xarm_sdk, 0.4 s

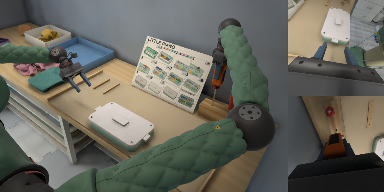R 950 -230 246, 0 0 -100, -100 -6 0, 42. L 560 272 140, 5 -82 -57, -100 -6 0, 56. Camera 33 -596 802, 60 54 -59, 67 -74 1
right.set_servo_cartesian([950.2, -229.9, 246.0, -179.9, -0.1, -86.7])
right.set_gripper_position(323)
left.set_servo_cartesian([559.8, 271.9, 140.0, 179.8, -55.3, -86.3])
left.set_gripper_position(435)

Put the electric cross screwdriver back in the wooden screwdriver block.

right.set_servo_cartesian([949.2, -231.1, 236.8, -179.9, -0.1, -86.7])
right.set_gripper_position(245)
left.set_servo_cartesian([559.7, 271.8, 140.2, 179.8, -55.2, -86.4])
